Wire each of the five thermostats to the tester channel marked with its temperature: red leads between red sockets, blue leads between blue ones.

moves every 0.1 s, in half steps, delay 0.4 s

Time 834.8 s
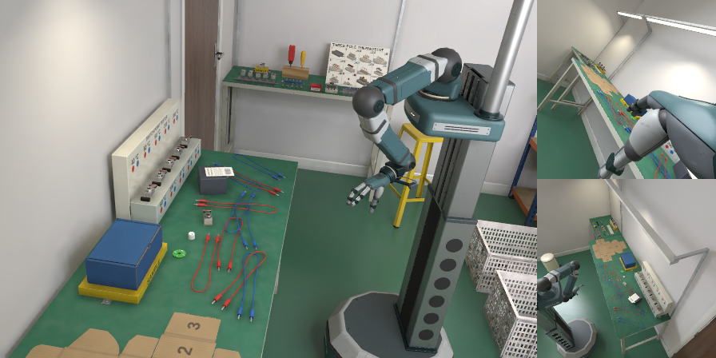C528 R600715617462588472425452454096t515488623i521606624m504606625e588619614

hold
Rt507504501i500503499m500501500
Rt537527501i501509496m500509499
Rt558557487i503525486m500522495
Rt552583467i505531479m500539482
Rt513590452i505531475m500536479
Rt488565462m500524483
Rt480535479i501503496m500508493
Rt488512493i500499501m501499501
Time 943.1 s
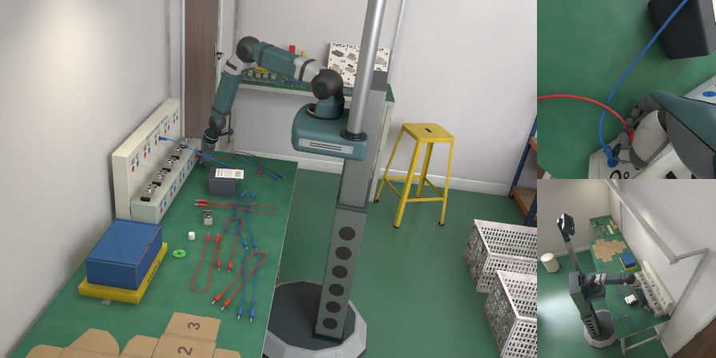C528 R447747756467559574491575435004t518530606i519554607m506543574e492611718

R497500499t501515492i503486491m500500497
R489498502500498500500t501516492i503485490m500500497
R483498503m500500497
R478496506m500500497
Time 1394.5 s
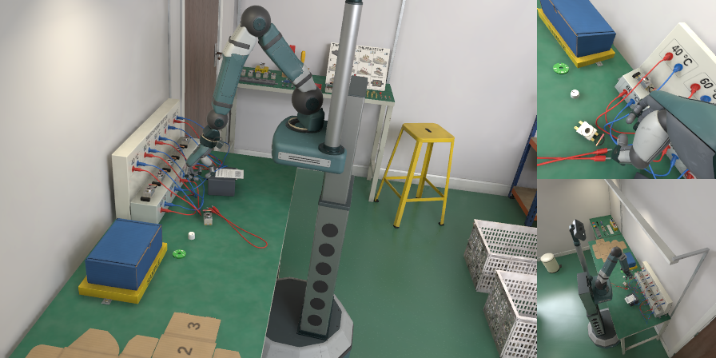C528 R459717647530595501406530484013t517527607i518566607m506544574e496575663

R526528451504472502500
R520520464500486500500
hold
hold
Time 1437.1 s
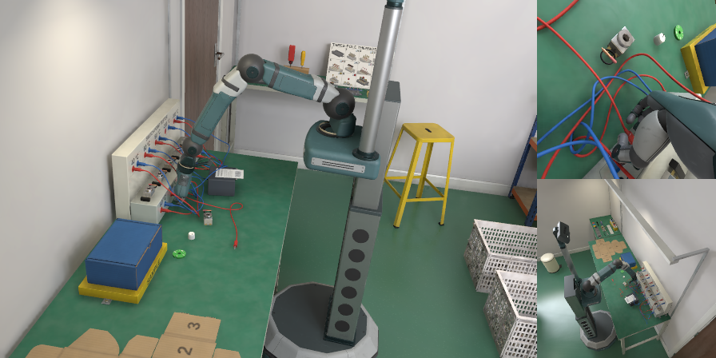C528 R435745665475578558488557419011t517529606i518565607m506544574e496613663

R565416479508476479500
R571442447509458469500
R574474419510446463500
R569494406511440460500
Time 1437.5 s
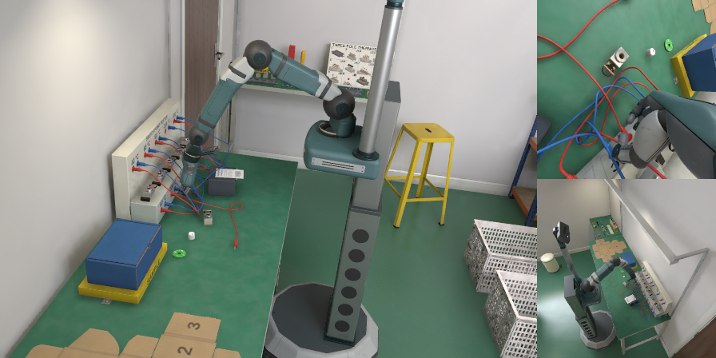C528 R441732666475578558489557419011t517529606i518565608m506544574e502600664

R566500405510438459500
R563506412510436459500
R561512415509438457500
R559520417509438457500
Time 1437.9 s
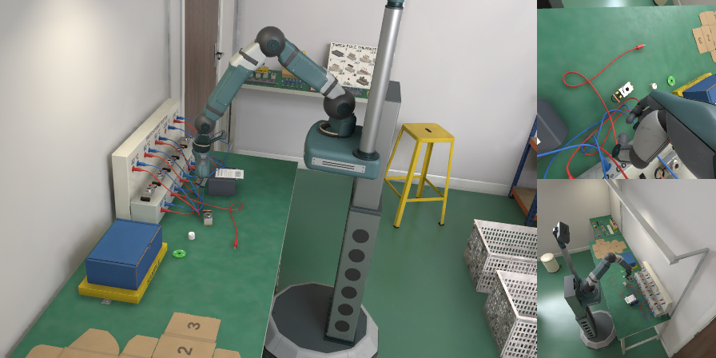C528 R455720656474579556521561424011t517528606i518566608m506544575e510589658

R557526418509438457500
R558534419508440455500
R557542420508440455500
R559548417508442455500
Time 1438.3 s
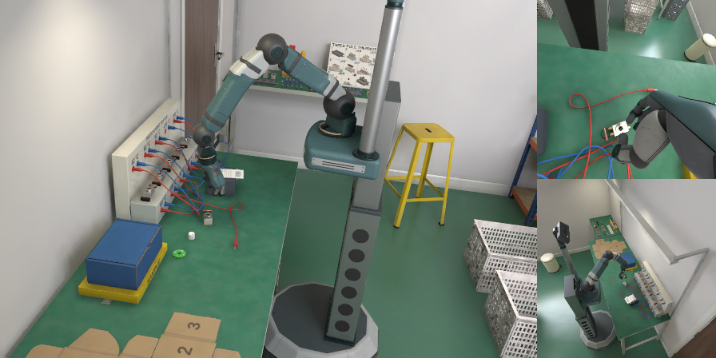C528 R468720637474583549567553447011t517528606i518566608m506544575e511593645

R558552415507444458500
R553556422506452464500
R542558439505462471500
R524560466501478483500
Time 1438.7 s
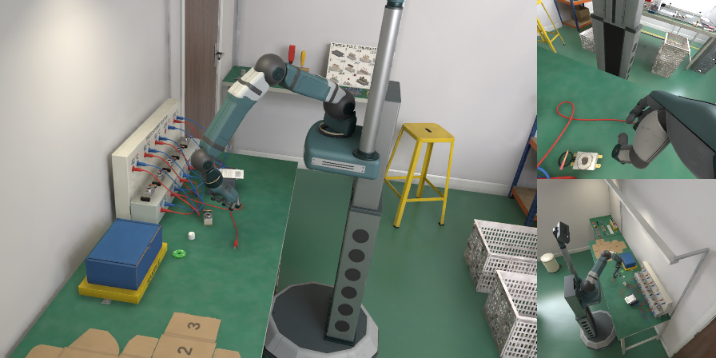C528 R480727620480588544595529486011t517528606i518566608m506544575e511607629

R510558489
R501538502500500500500
hold
hold
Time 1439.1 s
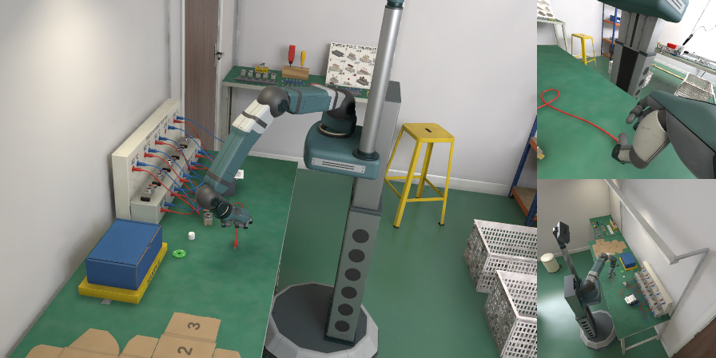C528 R492738604489590543598502520011t517528606i518566608m506544575e514628614

hold
hold
R498522513500502500500
R499544522500504500500
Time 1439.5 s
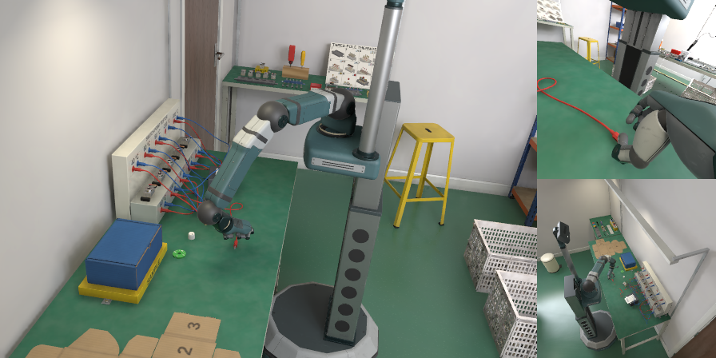C528 R493746602490590543597500524011t517528606i518566608m506544575e515636612

R499550517
R500540504
R502524499
hold
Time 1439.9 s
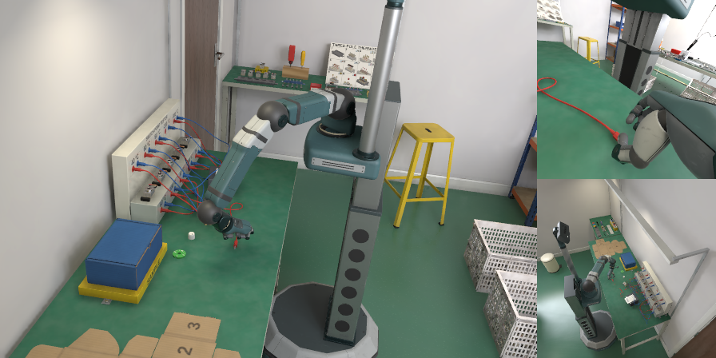C528 R493747603490590543597500523011t517528606i518566608m506544575e514637612

hold
Rt499505501i500495501
hold
R500504500i500495500
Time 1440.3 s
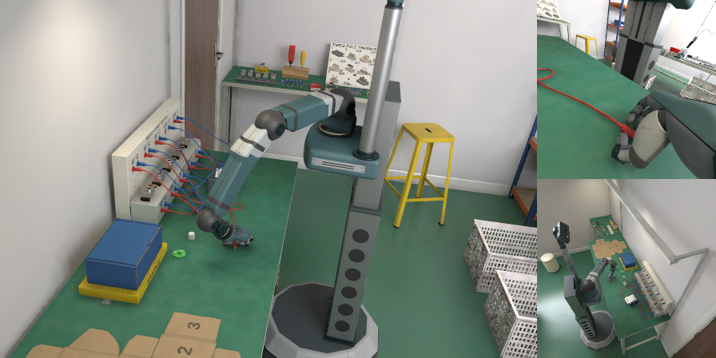C528 R493755605491590543598500522011t518528606i518566608m506544575e514644613

Ri501495500
Ri501495500
Ri500495500
Rt499498500i499500500
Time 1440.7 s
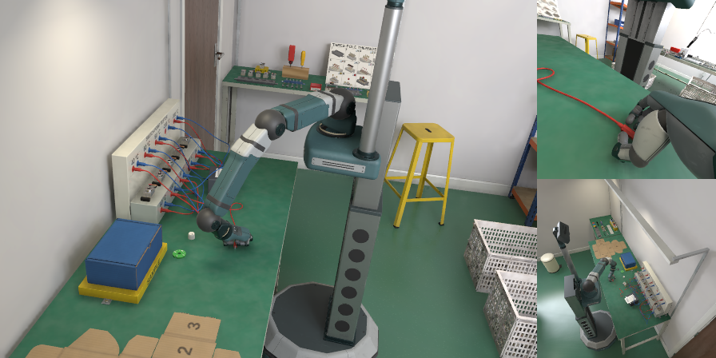C528 R493755605491590543598500522007t518531606i518563608m506544575e514644613

Rt500504497i501496497m500500498
Rt501510494i502491494m500500497
Rt501514493i503487493m500500497
Rm500500497
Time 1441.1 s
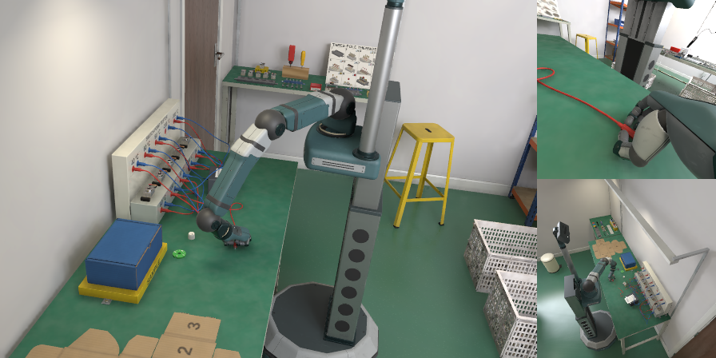C528 R492755605490590543598500522003t518533607i519558608m506544575e514644613

R500496500t501514494i503487494m500500497
R500490500m500500497
R502480499t501512495i502488493m500500497
R502472499t501507497i502492495m500500497
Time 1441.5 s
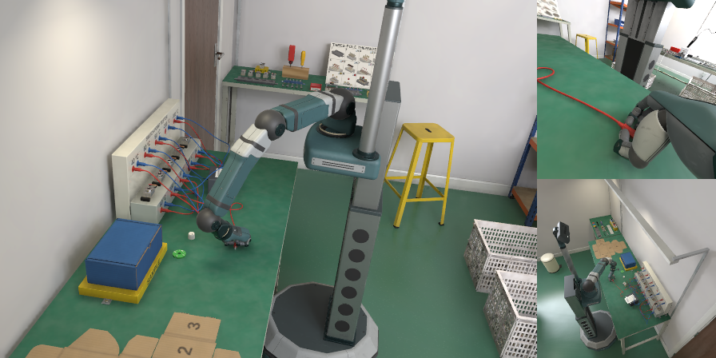C528 R493756605491590543598500522001t519534605i519557606m506544572e514644613

R500470500t501504499i501494497m500500497
R501472502m500500497
R501482502m500500497
R500492500m500500497
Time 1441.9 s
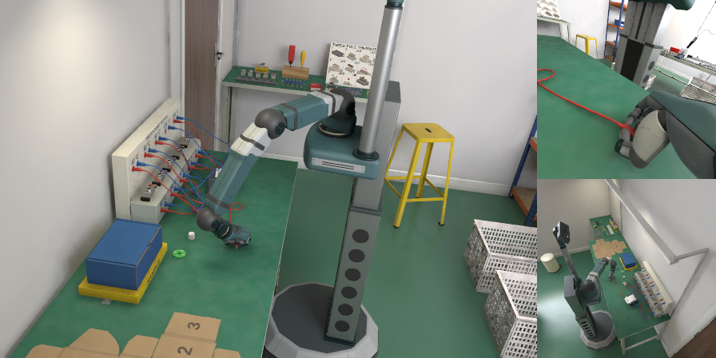C528 R493754605491590543598500522000t518535605i519556608m507544568e514642613

hold
hold
R499498503501512513500
R498494504502524529500t501504498i501496497m500501500
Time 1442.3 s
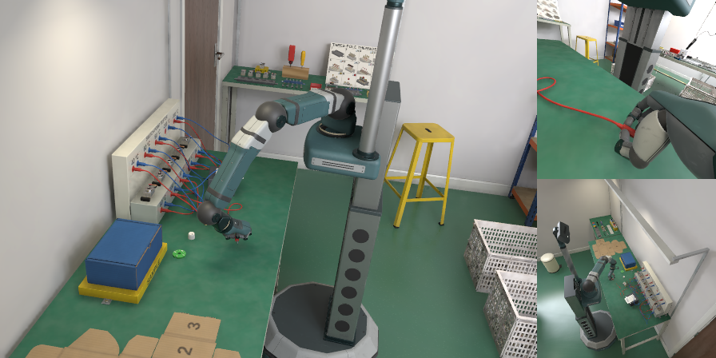C528 R493749605490590543598500522001t518535606i519557608m507544565e514637613

R495492508502536541500t501503499
R494490509500544545500t501502499i501497498
R494490509500550545500
R494490509497552544500t501503499
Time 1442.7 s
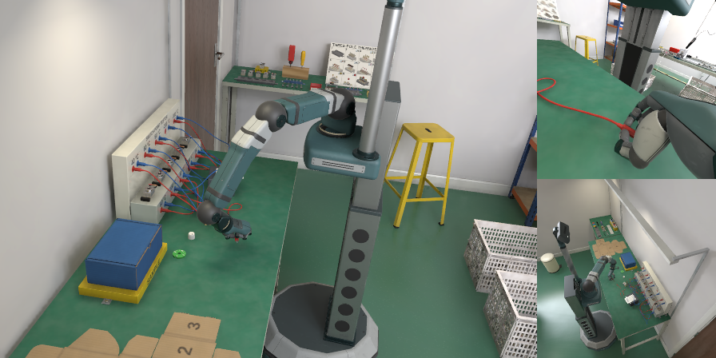C528 R493748605489589544598503519001t518534606i518557608m507544563e514636613

R495492510496554543500i501495498
R493492511494554539500i501495497
R492494510492556536500t501504498
R492494510489556535500t501505498i501494497
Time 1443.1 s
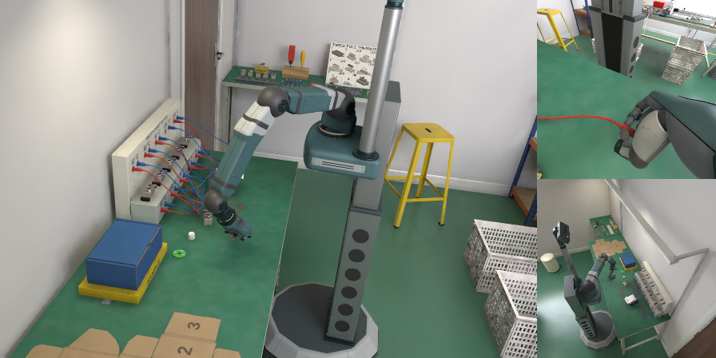C528 R491747606476583550594532491002t518534606i519557608m507545563e514623615

R492496510488558533500
R495496510484558531500
R495498510483560529500i500494497
R495498510482560528500
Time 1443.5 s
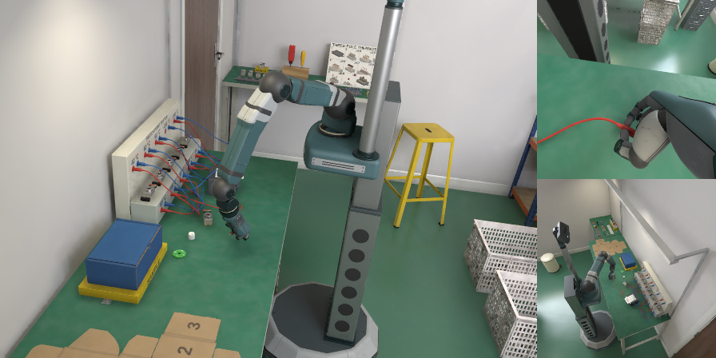C528 R490745608474578557571555456002t518534606i519557608m507545563e515613619

R494502509478560525500
R495504510477558524500
R496506509474558523500
R495508510472558520500
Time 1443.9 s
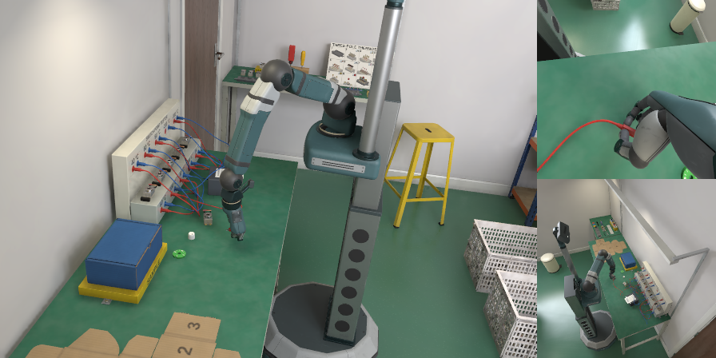C528 R489744610480579558533561428002t518534606i519557608m507545563e516606623

R495510510469558519500
R495512510468556517500
R497516511466556517500
R497520511463554516500
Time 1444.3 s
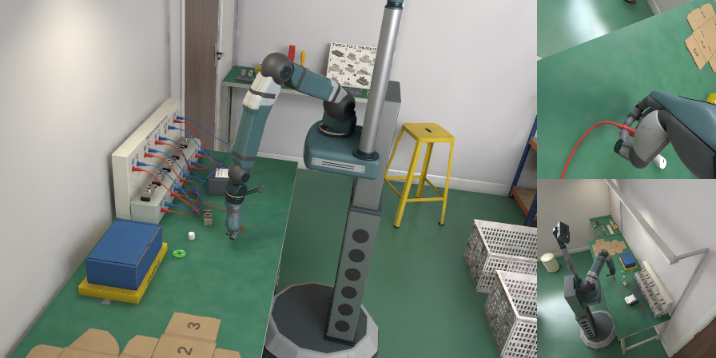C528 R488745612490585551489550414002t518534606i519556608m507545563e515602627

R497524511463548513500
R496524509467542511500
R498526508472534508500
R500528507479522508500t501504499i501496498
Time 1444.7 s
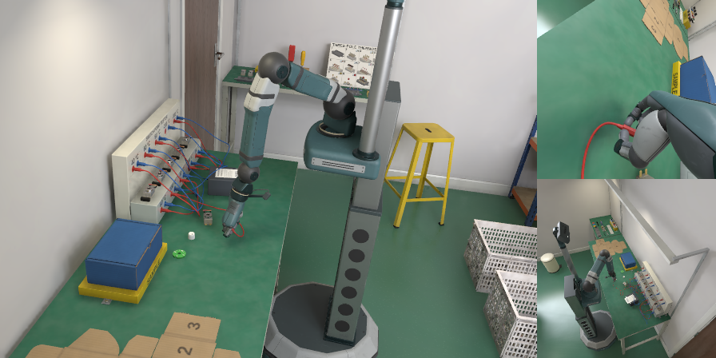C528 R487748613496593537454531417002t518534606i519556608m507545563e513603629

R499520503496498512500t501503499i501497498
R498508501512474519500m500500501
R500500500523454526500
R502500499528446534500i500496499
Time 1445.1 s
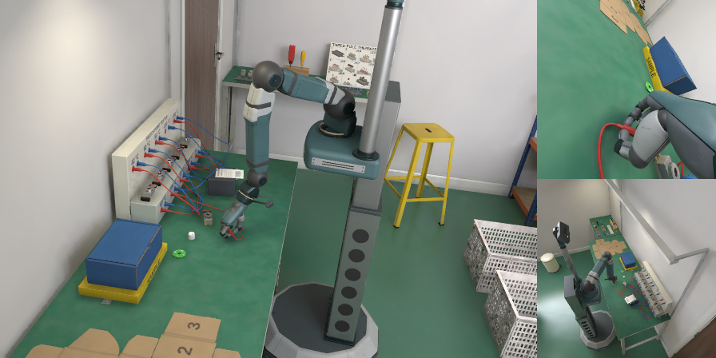C528 R487753614496599512425505434002t518534606i519556608m507545563e508611630

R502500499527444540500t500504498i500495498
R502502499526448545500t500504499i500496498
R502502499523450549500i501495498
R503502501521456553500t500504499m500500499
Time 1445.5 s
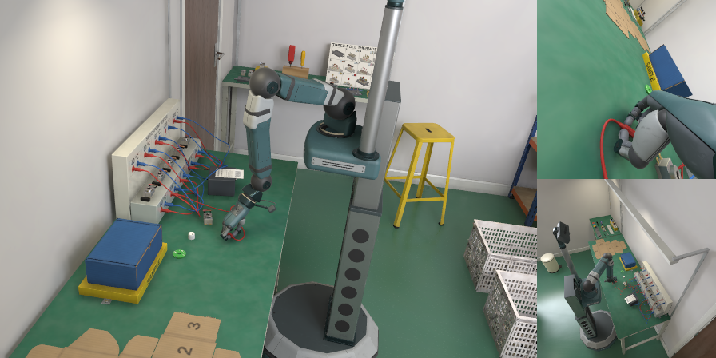C528 R486755615483597514434499425002t519534606i519557607m507545563e507615628

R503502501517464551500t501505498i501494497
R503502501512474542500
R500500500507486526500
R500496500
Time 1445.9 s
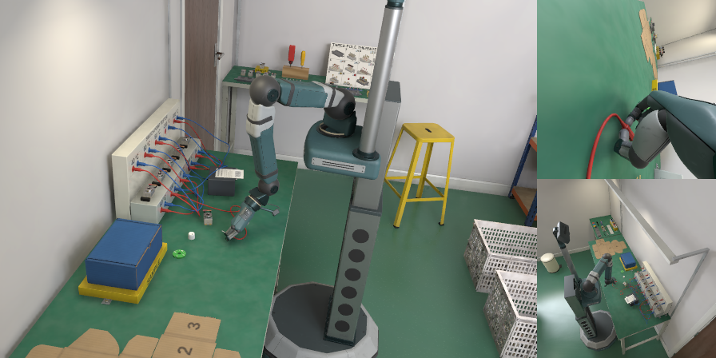C528 R485754614448584518465499406002t518534606i519557608m507545564e507622625

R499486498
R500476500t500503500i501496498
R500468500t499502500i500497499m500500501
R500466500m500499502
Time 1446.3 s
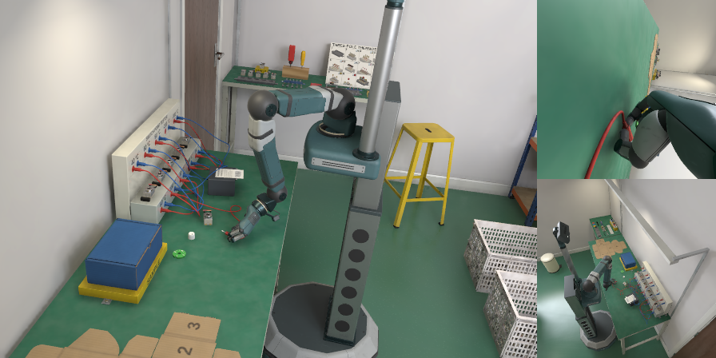C528 R485754614424564513484500401001t519535606i518557608m507545563e507632622

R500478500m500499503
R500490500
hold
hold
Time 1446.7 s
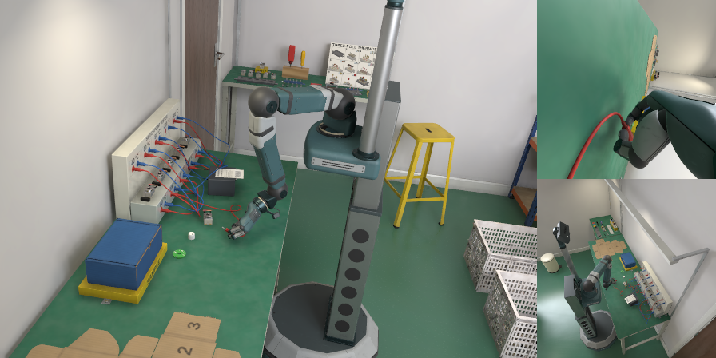C528 R485749614423563512484500401002t519534607i519557608m507545563e507628623

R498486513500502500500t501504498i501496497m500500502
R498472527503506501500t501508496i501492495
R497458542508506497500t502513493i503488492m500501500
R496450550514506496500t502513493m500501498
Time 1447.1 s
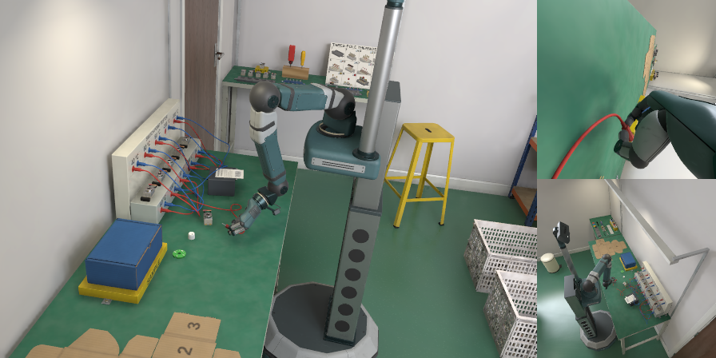C528 R485746614423563512484500401002t518534607i518557608m507544565e508625623

R495438560522504494500i503488493m500500497
R492430571528502492500m500500497
R486424577532502487500t501514494i503487492
R478420579533502484500t501516492i503484490
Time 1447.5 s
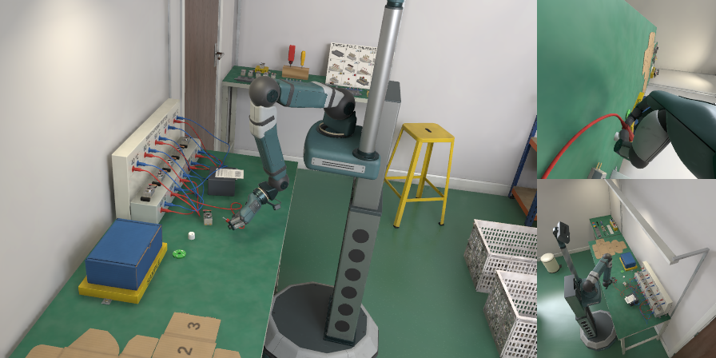C528 R485742619424563516482503402001t518535606i519556607m507544567e507619626

R470418577536498482500t502519490i504482488
R463418577537496480500t503521487i505480485
R456420574535496476500t503523485i505478483
R449422574531494474500t503525483i506476481
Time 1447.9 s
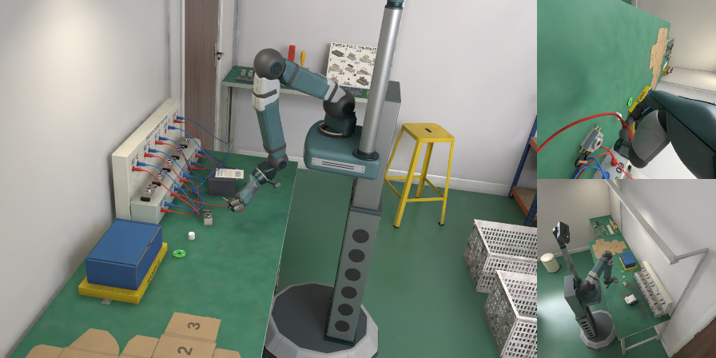C528 R483728632428564529481521404000t519535606i519556607m507545563e510598638

R443426575528494473500
R438430578525494473500
R434438583521494473500
R432450587516496473500
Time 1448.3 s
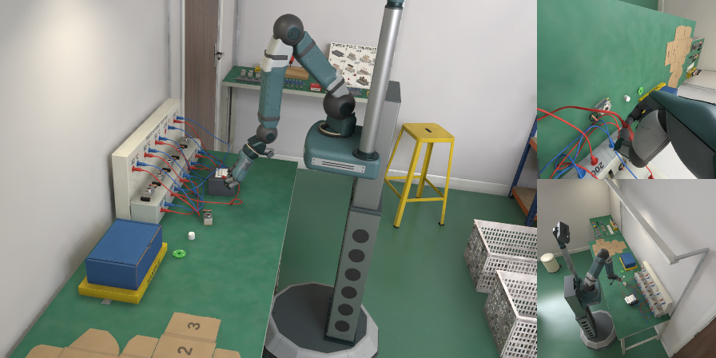C528 R477712647436564542488546412000t519536605i519556607m507545563e525575654

R428462592513498475500
R428470592510500478500
R434478583505504485500
R444482572503508493500
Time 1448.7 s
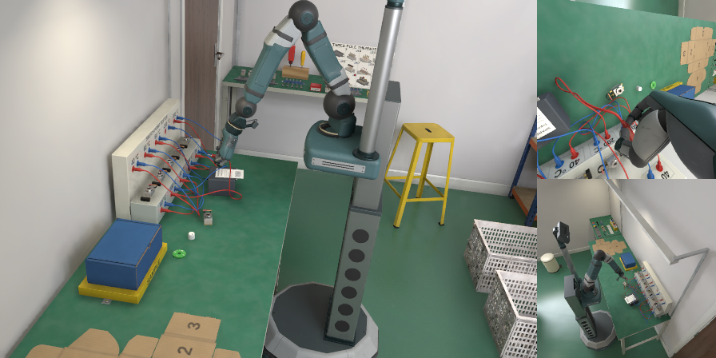C528 R466698662446567551502562421000t519537605i519556607m507545563e535567664

R457488560502510499500
R466490547500508500500t502521487i505478483m500501499
R480494529500506500500t502517490i504481486m500501498
Rt501514493i503484490m500501497
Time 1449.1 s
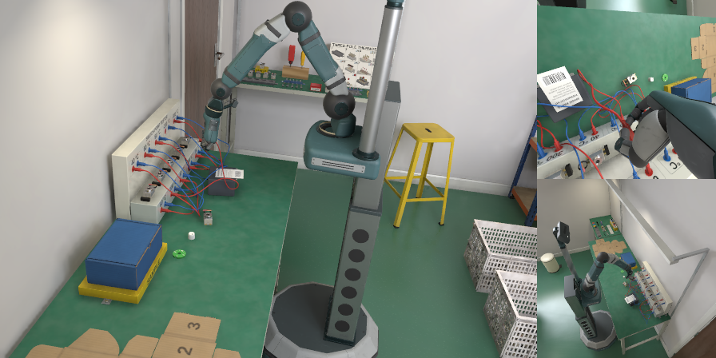C528 R453691679457571556512566426000t519537605i519556608m507545563e530570671

Rt501510495i503487492m500500499
hold
R499500503
R494502518500504500500
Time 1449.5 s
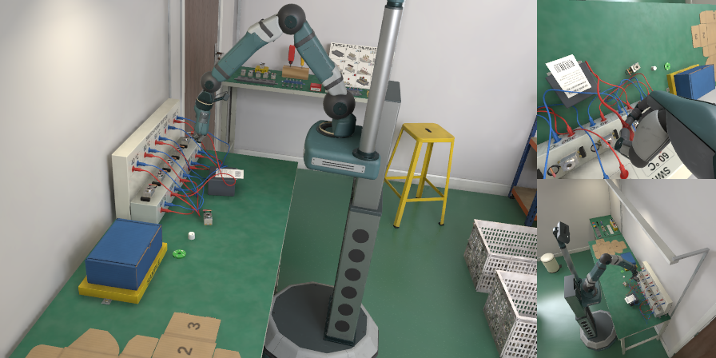C528 R445689689461571558509566425000t519536605i519556608m507545562e526573674

R489504535500508500500
R483504553500512500500
R477504566499514498500t501512494m500500501
R472508581500518496500
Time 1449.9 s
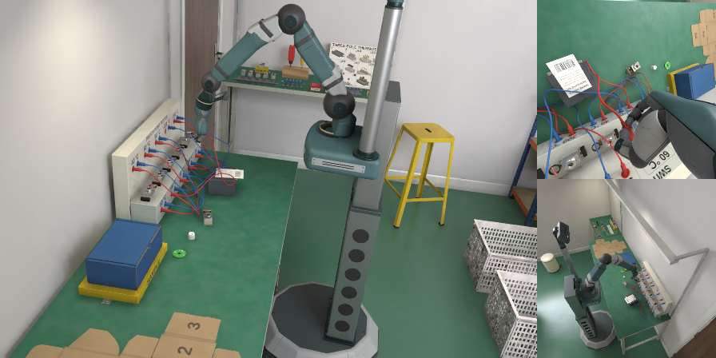C528 R446689689461571559508566425000t518535606i519556608m507546561e526573675

R468512593499520494500
R463530603499522494500
R459546605499522494500t501513494i503486491
R454556589499518494500
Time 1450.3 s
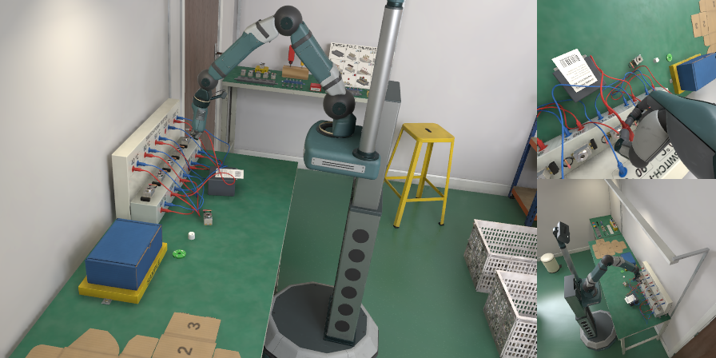C528 R443690699466571561503566425000t518535606i519556608m507545561e523575678

R454554566498512497500t502516492i504484489
R451546539t502519489i504482486
R452534521t503521487i505480484
R457526510i505480485
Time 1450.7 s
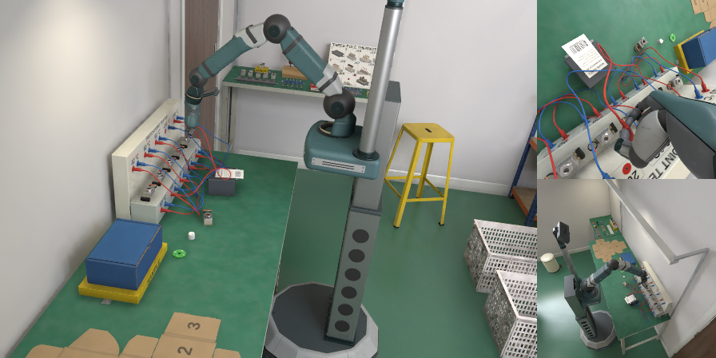C528 R437694716477573564496565424000t518535606i519556608m507546562e514586688

R464520506t502518490i504482487
R479512504t501514493i503485490m500500499
Rt501511495i503487492
Rm500499500
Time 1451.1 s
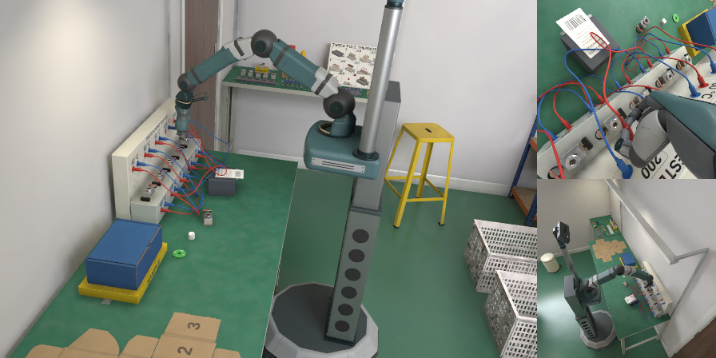C528 R426705728484575565492564424000t518536606i519556607m507546562e505600694

Rm500500501
hold
R497500499500498500500
R493498500503492505500
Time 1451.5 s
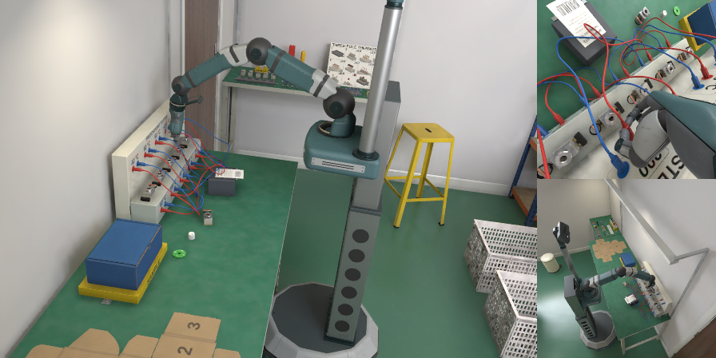C528 R421708729484575565492564424000t518536606i519556608m507546561e502606694

R487498498506486510500
R483498499505488509500
R482500502
R480500503
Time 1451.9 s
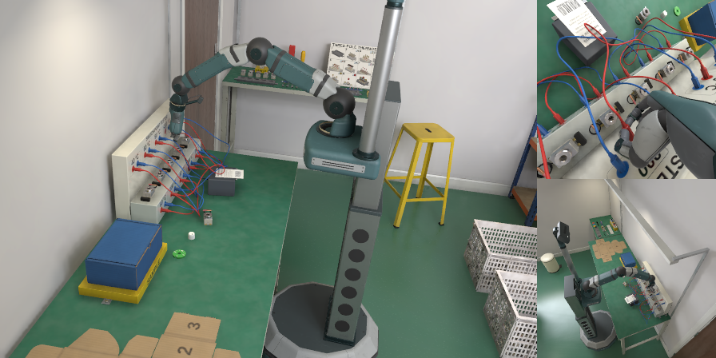C528 R421708729483574565492564424000t518535606i519556608m507545562e502606694

R482500504
Rt501513494i503486491
Rt501516492i504484489
R496500500t501519490i504482487
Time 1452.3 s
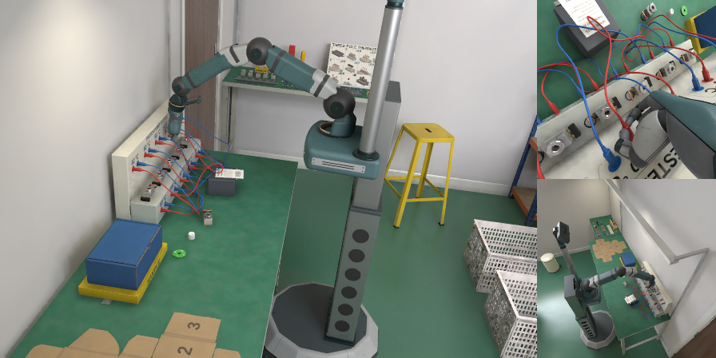C528 R417708729475572565494566425000t518535606i519556608m507545562e502606694

Rt502521487i505480484
Rt502517490i504483488
Rt500506498i501493497
Rt500498500i500501500
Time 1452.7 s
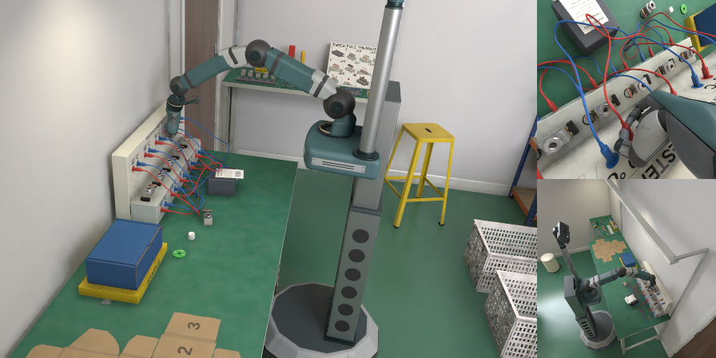C528 R416708730475572565494566425000t519535606i519556607m507545562e501608694

Rt500496500i500503500
Rt500495500i500505500
hold
Rt500498500
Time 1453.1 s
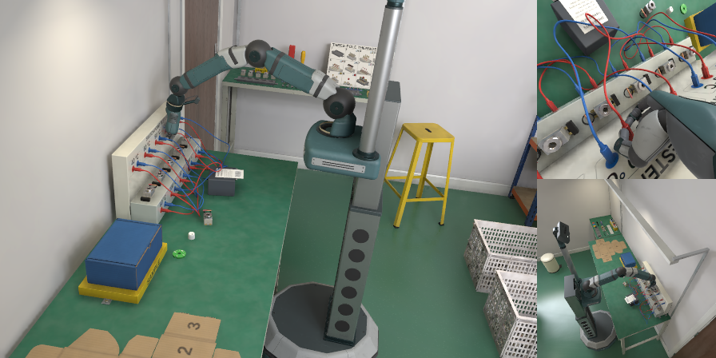C528 R415708730475572565494566425001t519535606i519556608m507545562e501608694

Rt499501500i499503500m500499503
R503500501t499501500m500498507
R516502499499504503500m500498507
R527502498499508506500m500499507
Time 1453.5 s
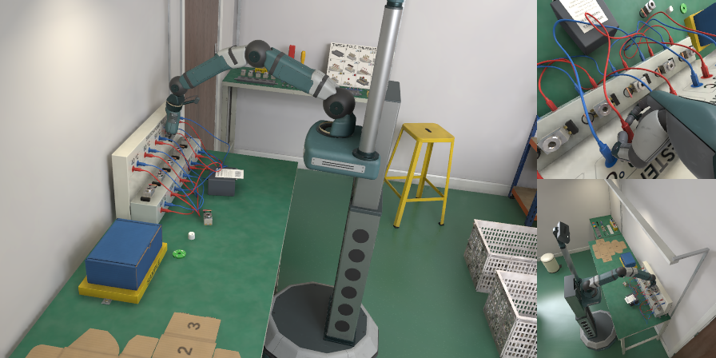C528 R415708730475571565494566425008t519530606i518561608m507545562e501609694

R522500498m500500505
Rm500500504
R500502500500500500500
hold
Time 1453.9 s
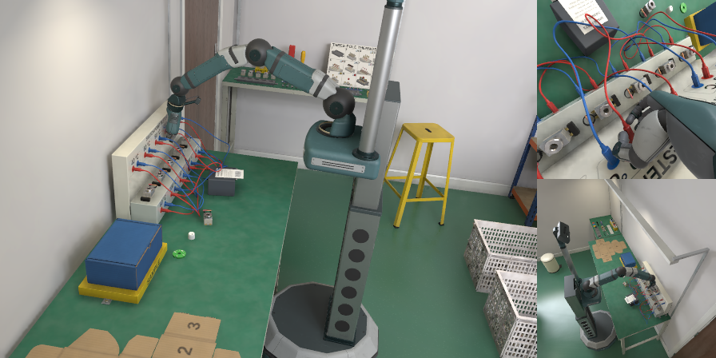C528 R417708730475571566492566425008t518531606i518563608m507543569e501607694

hold
R502498499t500505500i501495500
R500498500
Ri501495500
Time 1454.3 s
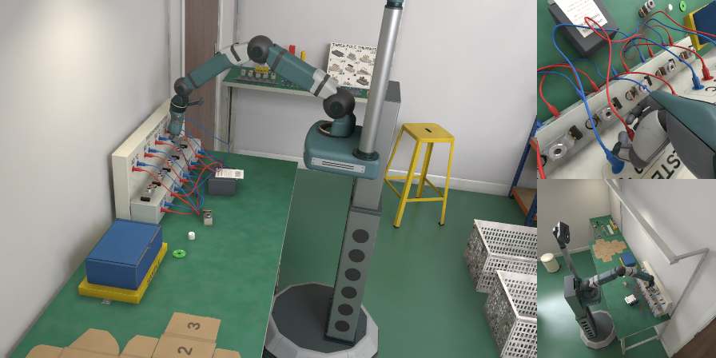C528 R419708729476571566490566425008t518531606i518564608m507543573e503604694

R500498500t499502500i500495500
Ri500495500
Rt499501500i500495500
Rt500502500i501495499
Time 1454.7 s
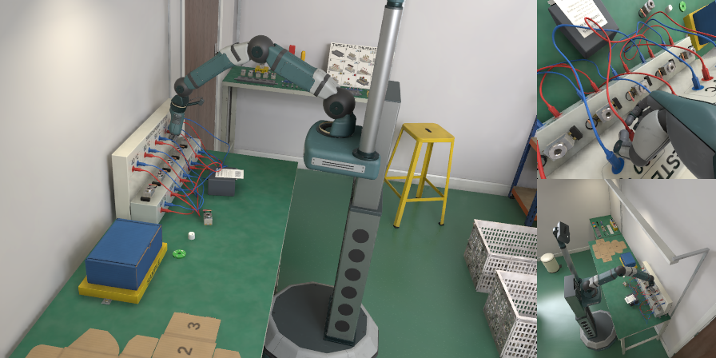C528 R419708729476571566490566425002t518535606i518560608m507543574e503604694

R498500501t500501500i500500499
R490498504t501505497i501494496m500500499
R480498505t501511494i502488493m500500497
R473498505t502515490i504484490
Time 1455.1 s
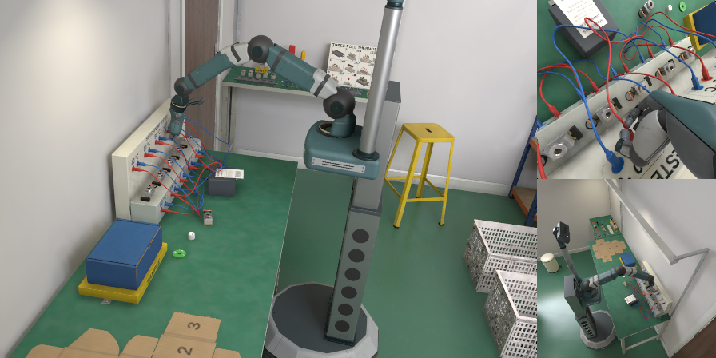C528 R419708729476571566490566425000t517536606i519555608m507543574e503604694

R469498507t501516490i503484490m500500497
R472496508m500500497
Rt501515491m500500497
Rm500500497
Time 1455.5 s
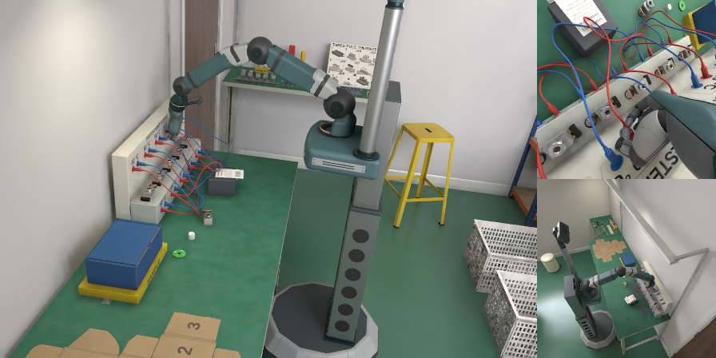C528 R418708730476571566490566425000t519537605i520553607m507543572e502606694

R482494502
R487494501t500515492m500500497
R491494501
R497496499
